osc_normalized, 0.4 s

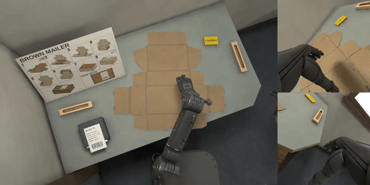R 428 -359 812, -1 0 -100, 100 -1 -1, 81, tips 13 -10 103, 18 89 104, 3 90 105, -11 90 102, -24 88 86. L 525 63 859, -1 1 -100, -100 1 1, 81, tips 13 10 103, 18 -89 104, 3 -90 105, -11 -90 102, -24 -88 86. Base. Camera 295 308 2092, 18 -2 -98, -8 -100 1

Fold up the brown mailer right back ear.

[0.175, 0.506, -0.013, 0.000, 0.033, -0.033, -1.00, 0.000, 0.000, 0.000, 0.000, 0.000, 0.000, 0.000, 0.000, 0.000, 0.000, 0.000, 0.000, 0.000, 0.000, 0.000, 0.049, 0.527, -0.117, -0.001, 0.051, -0.039, -1.00, 0.000, 0.000, 0.000, 0.000, 0.000, 0.000, 0.000, 0.000, 0.000, 0.000, 0.000, 0.000, 0.000, 0.000, 0.000, 0.000, 0.000, 0.000]
